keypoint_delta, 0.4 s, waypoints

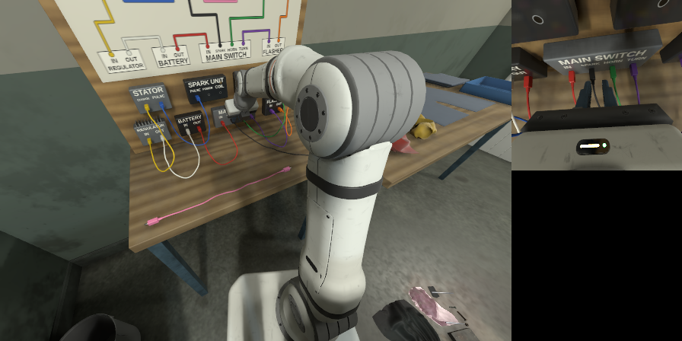R -77 339 651, -27 77 58, 90 0 43, 20. Base. Camera 1255, 0 70 71, 100 0 0

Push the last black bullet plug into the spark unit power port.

R585456438570501533578501495 B500500500
